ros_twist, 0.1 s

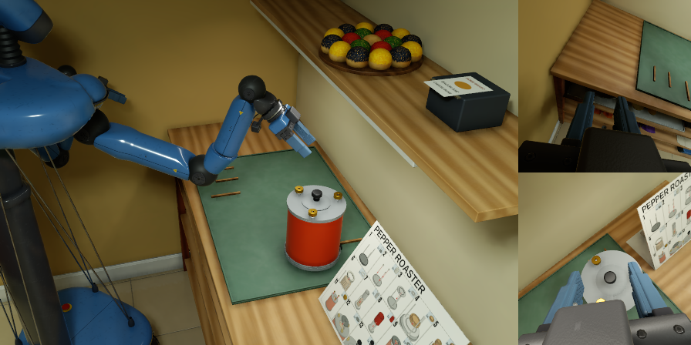R 286 -840 408, 19 -69 -69, -97 -25 -2, 60. L 502 52 254, 61 -58 -55, -62 -78 13, 28. Base. Camera -902 -1330 1156, 73 40 -55, 48 -88 1

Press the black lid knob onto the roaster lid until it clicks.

finished: true
